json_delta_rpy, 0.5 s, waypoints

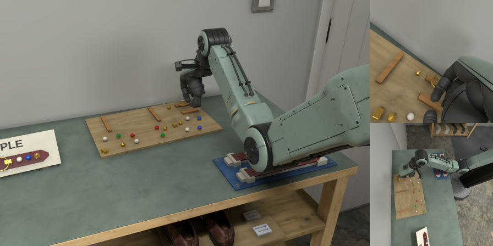R 763 -233 907, -2 0 -100, 94 -34 -2, 7, tips 22 38 128, 24 75 130, 8 52 89, -13 48 80. Base. Camera -10 431 1393, 68 -56 -48, -64 -77 -1

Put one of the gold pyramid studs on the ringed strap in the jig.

{"arm": {"position": {"x": 86.0, "y": 1.1, "z": -16.6}, "rotation": {"roll": -0.2, "pitch": -0.9, "yaw": 0.4}, "thumb": {"thumb_x": 0.1, "thumb_y": 0.0, "thumb_z": 0.1}, "index": {"index_x": -0.5, "index_y": -0.4, "index_z": 0.8}, "middle": {"middle_x": 0.0, "middle_y": 0.0, "middle_z": 0.1}, "ring": {"ring_x": 0.0, "ring_y": 0.0, "ring_z": -0.7}}, "base": {"forward": 0.0, "left": 0.0, "turn_left": 0.1}}
